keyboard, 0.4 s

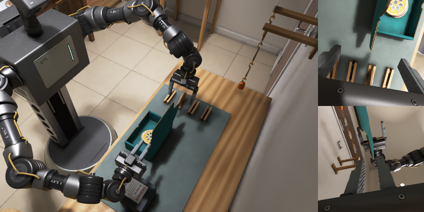R -27 846 449, 51 0 86, -86 0 51, 22. L 131 869 716, -13 97 -22, -86 0 51, 102. Base. Camera 1090, 3 80 60, 100 -3 0

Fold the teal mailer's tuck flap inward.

R> d24 w40 l1 L> a5 f36 s8 x58
